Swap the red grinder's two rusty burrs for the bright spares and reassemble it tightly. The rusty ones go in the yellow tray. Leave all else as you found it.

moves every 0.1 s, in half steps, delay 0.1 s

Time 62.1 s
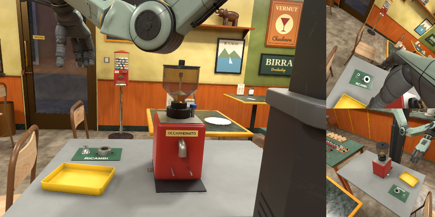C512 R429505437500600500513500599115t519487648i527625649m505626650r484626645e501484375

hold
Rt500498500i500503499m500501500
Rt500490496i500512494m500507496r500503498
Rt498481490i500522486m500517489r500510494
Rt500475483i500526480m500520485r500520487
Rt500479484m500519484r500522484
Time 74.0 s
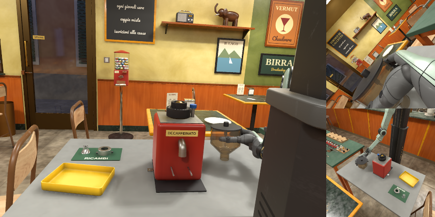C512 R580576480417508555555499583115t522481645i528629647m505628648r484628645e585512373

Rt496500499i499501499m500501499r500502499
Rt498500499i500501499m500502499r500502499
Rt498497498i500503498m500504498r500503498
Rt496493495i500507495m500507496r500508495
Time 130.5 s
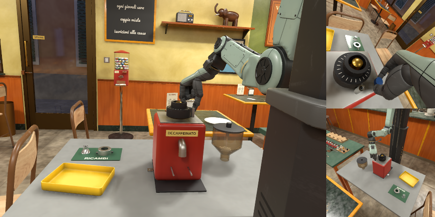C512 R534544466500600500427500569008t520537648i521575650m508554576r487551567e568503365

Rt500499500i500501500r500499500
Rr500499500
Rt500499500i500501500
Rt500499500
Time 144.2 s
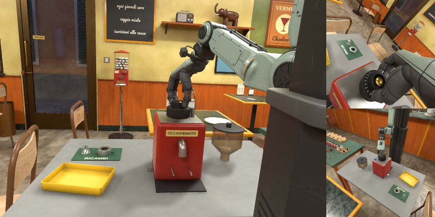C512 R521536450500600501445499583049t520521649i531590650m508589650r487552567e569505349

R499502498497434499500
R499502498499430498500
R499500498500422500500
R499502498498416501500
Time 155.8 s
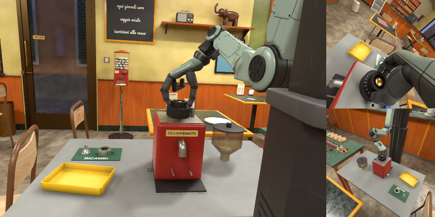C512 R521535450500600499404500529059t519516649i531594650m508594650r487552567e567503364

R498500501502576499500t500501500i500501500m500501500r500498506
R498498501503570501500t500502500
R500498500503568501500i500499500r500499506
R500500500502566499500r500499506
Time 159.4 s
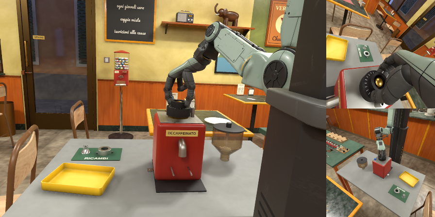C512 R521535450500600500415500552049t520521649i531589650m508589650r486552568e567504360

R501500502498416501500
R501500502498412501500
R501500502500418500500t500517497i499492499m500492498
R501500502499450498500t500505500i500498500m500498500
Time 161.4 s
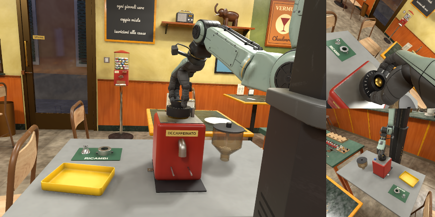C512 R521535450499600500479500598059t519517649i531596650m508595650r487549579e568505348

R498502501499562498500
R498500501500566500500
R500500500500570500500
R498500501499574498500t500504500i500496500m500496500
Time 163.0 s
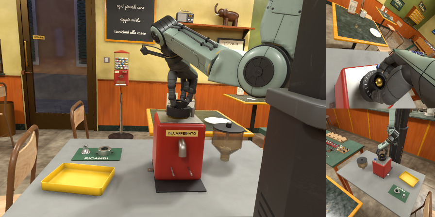C512 R521535450500600500552500586049t518521649i531589650m508589650r487549573e562504356

R500500500500428500500r500501497
R498500501500430500500
R500500500501434502500i498488498r500501497
R500500500501438502500
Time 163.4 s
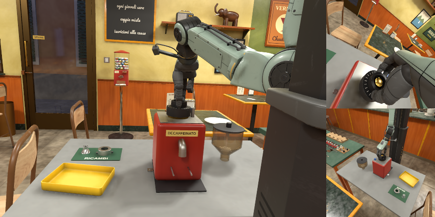C512 R521535450501600500499500600049t519521649i531589650m508589650r486550570e568505349

R500500500500438500500
R500500500500438500500r500501499
R500500500500438500500
R500500500498438501500
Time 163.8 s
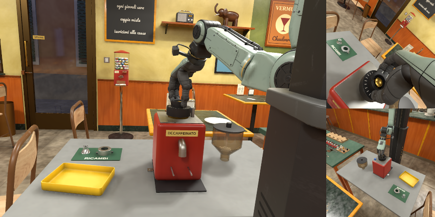C512 R521535450500600500454500589049t519521649i531589650m508589650r486551568e568505349

R500500500498436501500
R500500500500432500500
R500500500500430500500
R500500500500424500500
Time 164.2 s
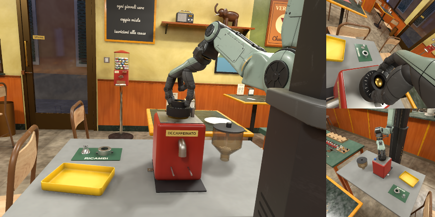C512 R521535450500600501417500555049t519521649i531589650m508589650r486552568e567504359

R500500500499418498500
R500500500497414499500
R500500500497410499500t501521496i499489498m500490497
R502500499498438501500t500509499i499496499m500496499
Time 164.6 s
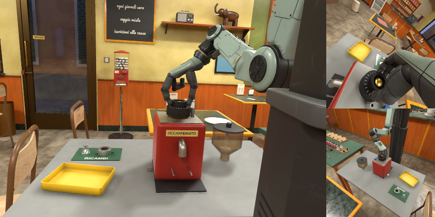C512 R521535450500600501400500495049t519521649i531589650m508589650r486552568e565500377

Rt500499500i500501500m500501500
R502500499499498498500
R500500500499504498500
R500500500499532498500t500499500i500501500m500501500
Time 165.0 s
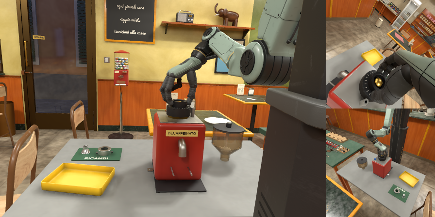C512 R521535450500600500403500477053t519519649i531592650m508591650r486552568e564499380

R500500500500570500500t500498500i500502500m500502500
R501500497500588500500t500496500i500504500m500504500
R501500496500586500500t500496500
R499500498502582499500t500499500m500503500r500498504
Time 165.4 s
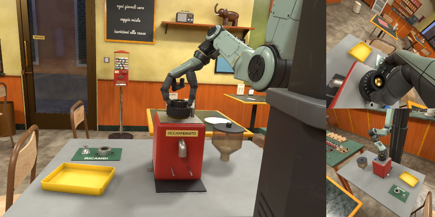C512 R521535450500600499404500528058t519516649i531594650m508594650r486552568e567503364

R500500500502576499500r500497507
R500500500502570499500t501502500r500497508
R500500500502568499500i499500500r500499507
R500500500502564499500r500500505
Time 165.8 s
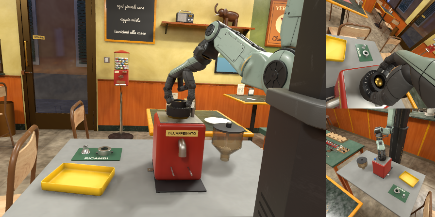C512 R521535450500600499429501570060t519516649i531595650m508596650r487549574e568505354

R500500500502562499500
R500500500502562499500r500500502
R498500501502562499500
R498500501500562500500
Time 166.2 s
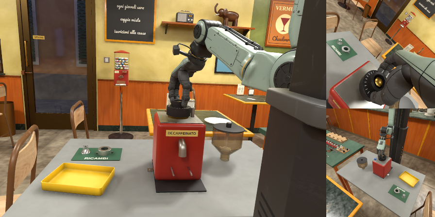C512 R521535450500600500476500597060t520517649i530596650m508596650r487549579e568505348

R500500500500562500500
R499500498499564498500
R498500501499568498500
R498500501500572500500t500502500i500497500m500497500
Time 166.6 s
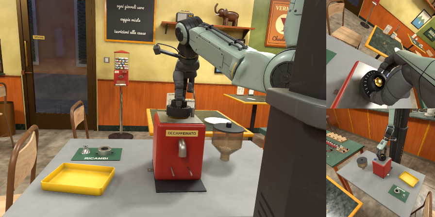C512 R521535450500600500524500597060t520517649i530596650m508596650r487549580e564505353

R498500501500578500500t500506500i500494500m500493500
R498500501497580499500t500509500i500491500m500490500
R500500500497552499500t500501500i500490500m500489500
R500500500497518499500t501503500i500498500m500498499
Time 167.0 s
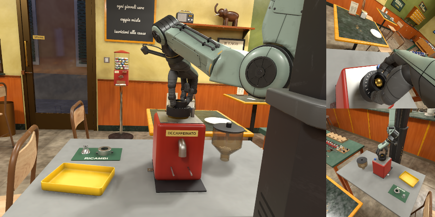C512 R521535450500600501572500569052t518519649i531591650m508590651r487549580e555502362

Rt502513498i500496498m500495497r500500497
R497500499498500501500t503523496i499493498m500492496r500500496
Rt503525495i499490498m500490497
R500498500500496500500t503524495i499488498m500488497r500500497
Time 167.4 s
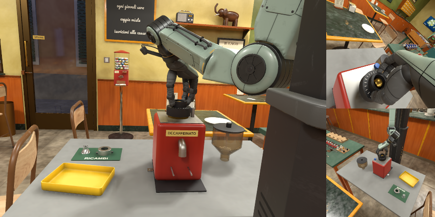C512 R521535450500600500575500566050t519520648i531590650m508590650r487549577e554502363

R501500502500466500500i499487498r500500497
R501500502500432500500r500500497
R500498500500420500500r500501497
R500500500501424502500t503524496r500501497
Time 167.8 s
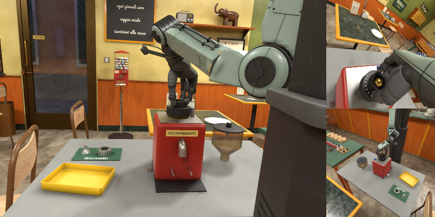C512 R521535450500600500549500587050t519520648i531590650m508589650r487549573e562504356

R498500501501428502500
R498500501501432502500r500501497
R498500501501436502500
R499500498500438500500
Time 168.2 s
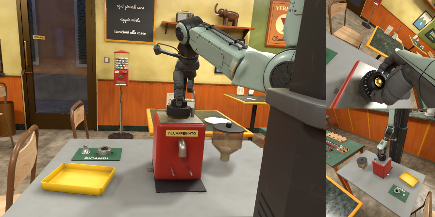C512 R521535450500600500497500600050t520520649i531589650m508589650r486550570e568505349

R499500498500440500500r500501498
R499500498500440500500
R499500498500438500500
R499500498500436500500
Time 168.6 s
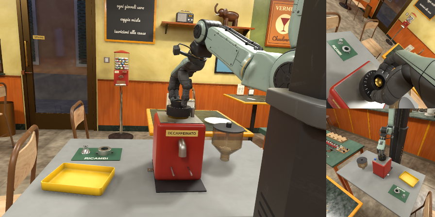C512 R521535450500600500452500588050t520520649i531590650m508589650r486551567e568505350

R499500498500434500500
R499500498500432500500
R499500498498428501500
R500500500498422501500
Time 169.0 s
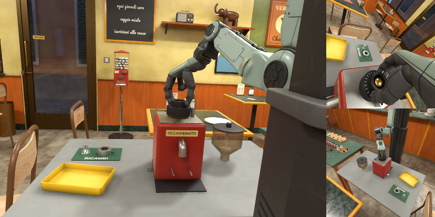C512 R521535450500600501419500559050t520521649i531590650m508589650r486551567e567504356

R500500500500418500500
R499500498500412500500
R501500497498414501500t501518497i499491499m500491498
R502500499498446501500t501506499i500497499m500497499
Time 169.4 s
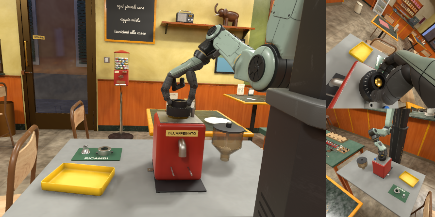C512 R521535450500600501400500492050t519521649i531590650m508589650r486551567e564499378

Rt501500500i500501500m500501500
Rt500499500
R501498497500508500500t500499500i500501500m500501500
R500500500499542498500t500499500
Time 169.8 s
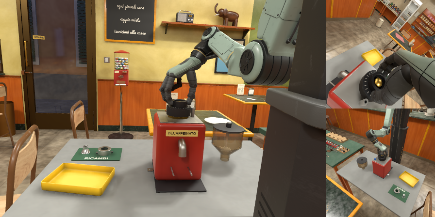C512 R521535450499600500403499477054t519519649i531592650m508591650r486551567e564499380

R500500500499578498500t500497500i500503500m500502500
R502500499502588499500t501496500m500504500
R501498497503586501500t500497500i500503500m500503500
R500498500503582501500t500499500m500502500r500499502
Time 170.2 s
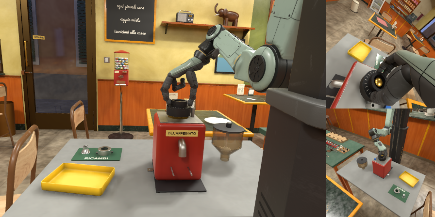C512 R521535450500600499404501530059t520515649i531594650m508594650r486551567e567503363

R499500503502576499500t500501500r500499506
R499500503502572499500t500502500r500497508
R500498500502568499500r500498508
R500498500502566499500r500499506
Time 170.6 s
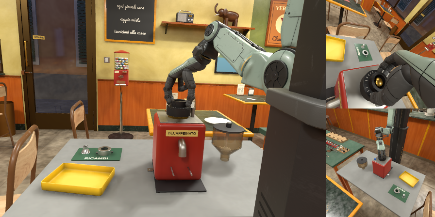C512 R521535450500600499435501576060t520516649i531595650m508595650r487549574e568505351

R500498500504564501500r500500504
R500498500504562499500
R498498501502560499500
R499498503500562500500r500500501
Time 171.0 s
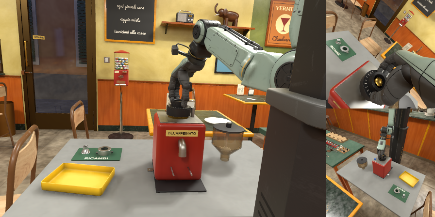C512 R521535449500600500478500598059t520517649i531595650m508595650r487548579e568505348

R501500502500562500500
R500500500500566500500
R498500501500570500500
R498500501499572498500t500503500i500497500m500496500
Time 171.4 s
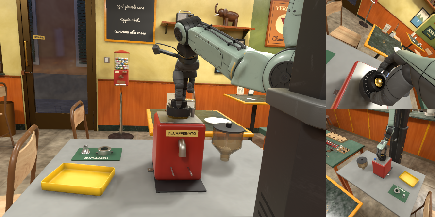C512 R521535450499600500527500596059t520517649i531595650m508595650r487548580e564504353

R498500501499578498500t500507500i500493500m500493500
R498498501499576498500t500510500i500490500m500490500
R498498501499546498500t500499500i500489500m500498500
Rt501505499i499499499m500497498r500500499
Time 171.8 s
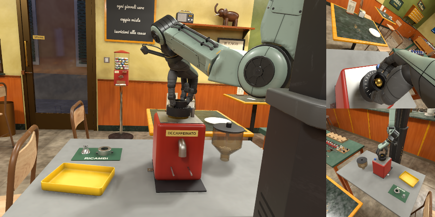C512 R521535450500600501573499568051t518520649i531590650m508591651r487548580e555502363

R500500500498502501500t503515498i498496499m500493497r500500497
R499500498t503525496i498493498m500489497r500500496
Rt503524496i499491498
Rt502524495i499488498m500487497r500500497
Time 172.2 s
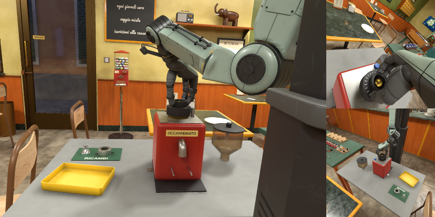C512 R521535450500600500575500566050t519521649i531590650m508590650r487548576e554502363

Rr500500497
Rr500500497
R502500499r500501497
Rr500501497
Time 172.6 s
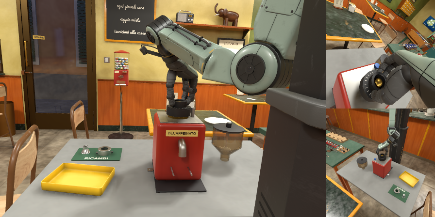C512 R521535450500600500575500566049t520521649i531589650m508590650r487548573e554502363

hold
Rr500501497
hold
R500498500500476500500t502527495i498488498m500486497r500501498
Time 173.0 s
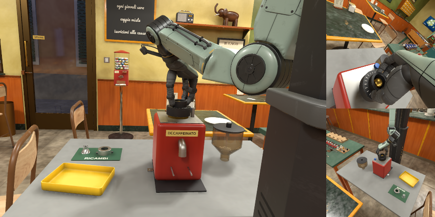C512 R521535450500600500575500566049t520521649i531589650m508589650r486550570e554502363

R500496500500440500500t502527494i498487498m500486496r500501498
R502494499500422500500
R502494499501424502500r500501499
R502494499501428502500
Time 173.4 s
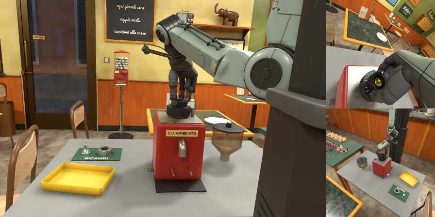C512 R521535450501600500540500592049t521521649i531589650m508589650r486551567e563504354

R500494500501430502500
R500492500501434502500
R502492499501438502500
R500494500501438502500
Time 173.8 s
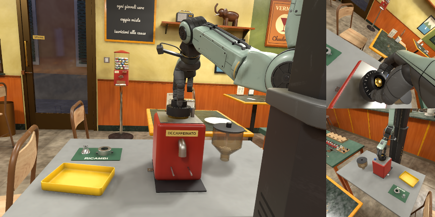C512 R521535450500600500489500599049t521521649i531590650m508589650r486552567e568505348

R500494500500438500500
R502494499500438500500t500527494
R502494499500438500500
R502494499498436501500
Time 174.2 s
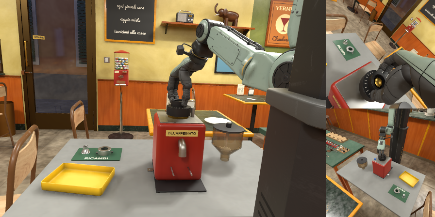C512 R521535450500600500445500583049t521521649i531590650m508589650r486552567e568505351

R502496499498432501500
R500500500498430501500
R500502500498424501500
R500502500497418499500
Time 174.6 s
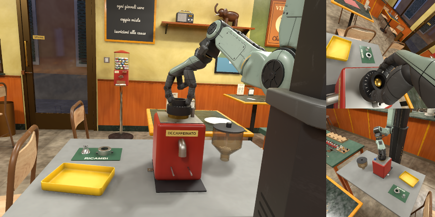C512 R521534450500600501411499545049t520521649i531589650m508590650r486552567e567503362

R500500500497414499500
R502500499497410499500
R502498499497434499500
R500496500497472499500
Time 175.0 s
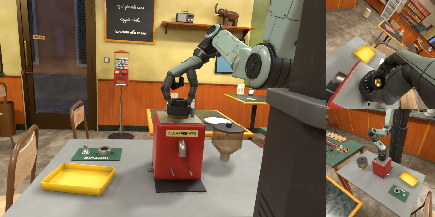C512 R521534450500600501402500482049t520521649i531589650m508590650r486552567e564499379

hold
hold
hold
hold
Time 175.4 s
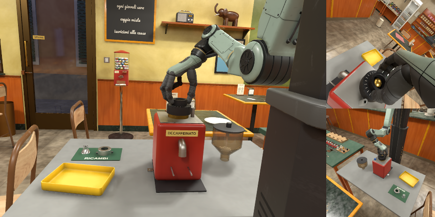C512 R521534449500600500403500476049t520521649i531589650m508590650r486552567e564499380

R500482500500518500500
R500462500500534500500
R501454497500540500500
R501454497500540500500
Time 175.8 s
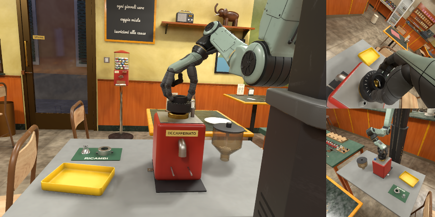C512 R521528450500600500400500493049t520521649i531589650m508590650r486552567e565500376

R502454499500538500500
R499456498500534500500
R501460483500518500500
R504466463
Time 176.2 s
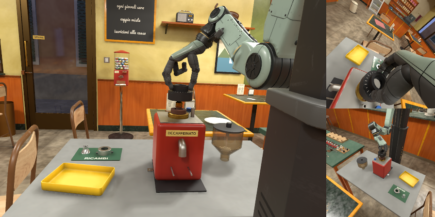C512 R521518449500600500402500519049t520521649i531589650m508590650r486552567e565501373

R507494441500494500500
R509524425500486500500
R514544417498484501500
R520552415498484501500
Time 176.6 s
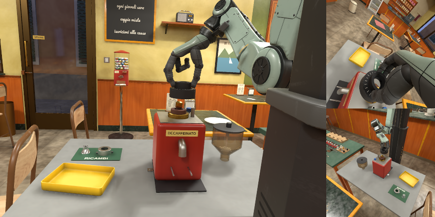C512 R523519435500600501401500513049t520521649i531589650m508590650r486552567e568504359

R532558420500484500500
R543560428500484500500
R557562438497484499500
R570562451497484499500
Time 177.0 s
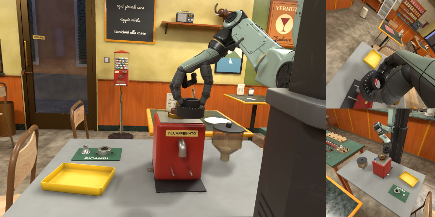C512 R531532418499600501400499501049t520521649i531589650m508590650r486552567e570505341

R578558467499484498500
R584556480499484498500
R588556491499484498500
R586558498499486498500
